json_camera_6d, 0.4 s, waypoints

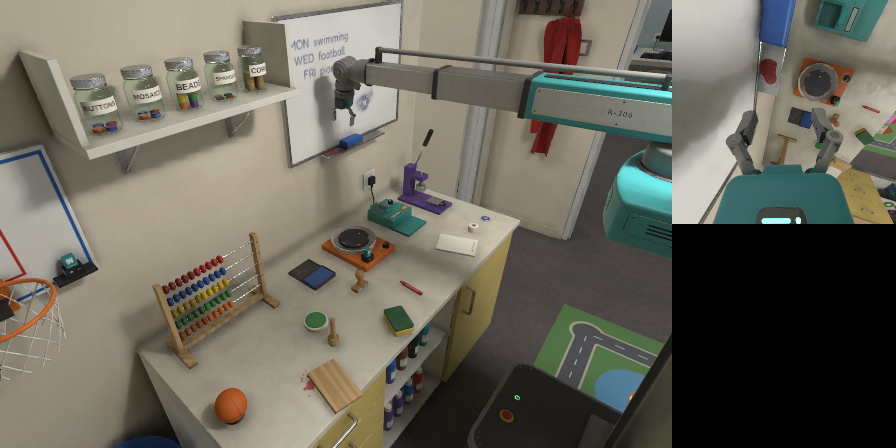R 25 -371 1443, -4 70 71, 89 35 -30, 59. Camera 955, -4 -84 -54
{"arm": {"position": [0.025, -0.371, 1.443], "rotation": [0.456, -0.625, 0.634, 0.889, 0.348, -0.297], "gripper": 0.059}}

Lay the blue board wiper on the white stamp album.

{"arm": {"position": [0.029, -0.281, 1.501], "rotation": [0.456, -0.630, 0.629, 0.889, 0.353, -0.292], "gripper": 0.059}}
